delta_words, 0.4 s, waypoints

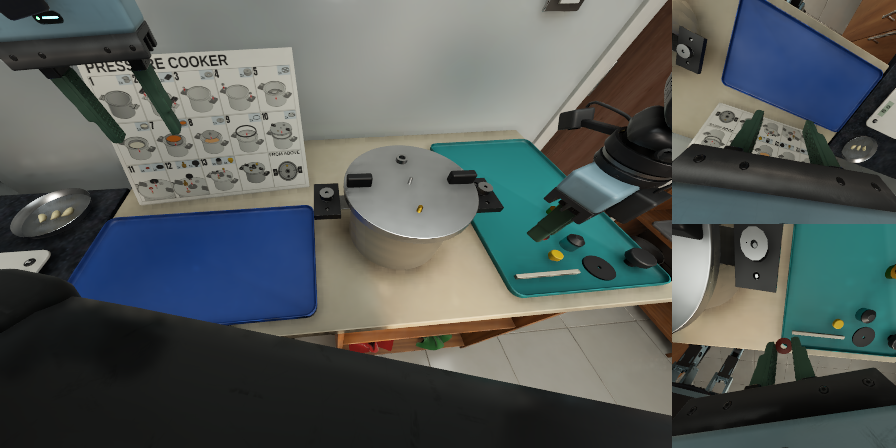R 326 285 203, 1 100 2, 91 -1 42, 21. L -241 153 266, 0 100 0, -96 0 -29, 56. Base. Camera 423, 0 80 60, 100 0 0

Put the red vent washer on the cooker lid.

R left 154 up 53 away 15 tipaway 0 close 21 L right 0
